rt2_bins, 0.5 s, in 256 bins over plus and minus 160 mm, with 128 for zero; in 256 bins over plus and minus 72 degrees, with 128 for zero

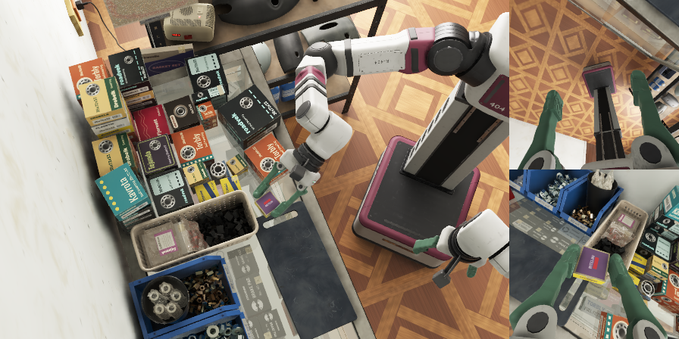R 554 -440 155, 78 -33 -53, -39 -92 0, 43. L 525 -56 199, 0 0 -100, 0 -100 0, 100. Camera 906 -317 1336, -32 -15 -94, -42 91 0

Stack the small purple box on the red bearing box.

0 88 43 129 128 129 110 151 128 128 128 128 128 128 0
